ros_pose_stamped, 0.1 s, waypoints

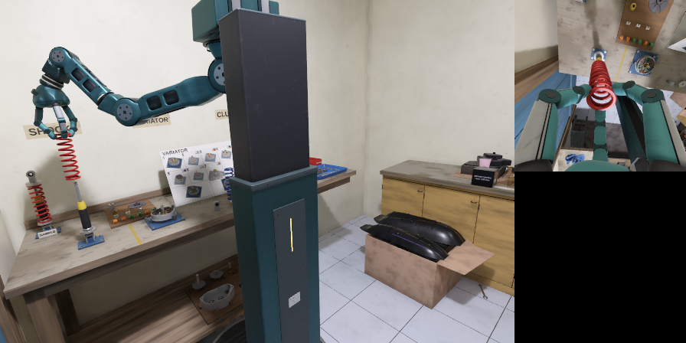R 449 455 1191, -2 -3 -100, -33 -94 3, 37, tips 0 -24 152, 25 14 151, -24 14 152. Base. Camera -648 431 1233, 79 -56 -25, -59 -80 -8
pose: {position: {x: 0.4490, y: 0.4553, z: 1.1913}, orientation: {x: 0.986, y: -0.166, z: -0.007, w: 0.016}}
gripper: {position: 0.0373}
thumb: {thumb_x: 0.0000, thumb_y: -0.0244, thumb_z: 0.1518}
index: {index_x: 0.0250, index_y: 0.0145, index_z: 0.1514}
middle: {middle_x: -0.0239, middle_y: 0.0138, middle_z: 0.1518}
base: {forward: 0.0000, left: 0.0000, turn_left: 0.000}

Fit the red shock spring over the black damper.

pose: {position: {x: 0.4490, y: 0.4553, z: 1.1613}, orientation: {x: 0.986, y: -0.165, z: -0.009, w: 0.021}}
gripper: {position: 0.0236}
thumb: {thumb_x: 0.0000, thumb_y: -0.0136, thumb_z: 0.1479}
index: {index_x: 0.0070, index_y: 0.0085, index_z: 0.1444}
middle: {middle_x: -0.0059, middle_y: 0.0078, middle_z: 0.1447}
